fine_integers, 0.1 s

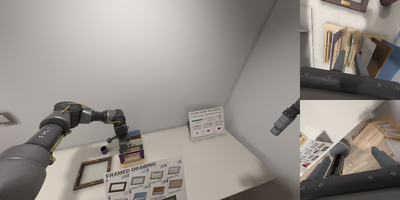R 452 -379 564, 0 0 -100, 0 -100 0, 110. L 517 310 133, 0 0 -100, 88 47 0, 26. Base. Head 14 32. Camera 137 23 821, 82 21 -53, 25 -97 0
45239,-37883,56378,31416,-7,-5,11000,51705,30999,13252,-16220,-26896,-30,2565,0,0,0,2492,5602

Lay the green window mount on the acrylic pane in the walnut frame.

45225,-37927,56364,31421,-10,-7,11000,51706,30974,13313,-16102,-26965,-29,0,-10,1,3,2483,5605
